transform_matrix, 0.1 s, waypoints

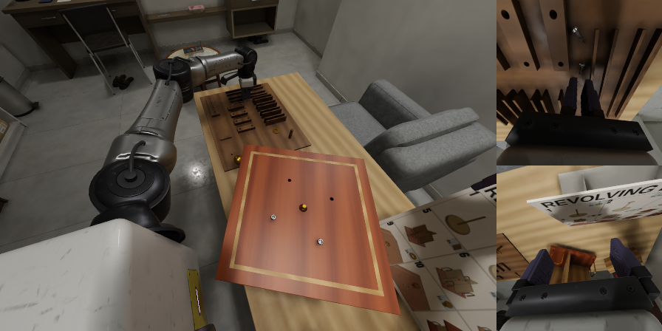R 627 5 300, 0 0 -100, 0 -100 0, 94. L 410 764 48, 0 0 -100, 17 99 0, 11. Base. Head 71 58. Camera 183 65 575, 17 50 -85, 95 -33 0
right matrix: 1.000 0.000 0.000 0.627 0.000 -1.000 0.000 0.005 0.000 0.000 -1.000 0.300; gripper: 0.094
left matrix: -0.986 0.168 -0.001 0.410 0.168 0.986 -0.003 0.764 0.000 -0.003 -1.000 0.048; gripper: 0.011
base: 0.000 0.000 0.000
head: 1.239 1.009

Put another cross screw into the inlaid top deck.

right matrix: 1.000 0.000 0.000 0.627 0.000 -1.000 0.000 0.005 0.000 0.000 -1.000 0.301
left matrix: -0.988 0.155 -0.001 0.410 0.155 0.988 -0.004 0.764 0.001 -0.004 -1.000 0.038
base: 0.001 0.000 0.000
head: 1.236 1.009
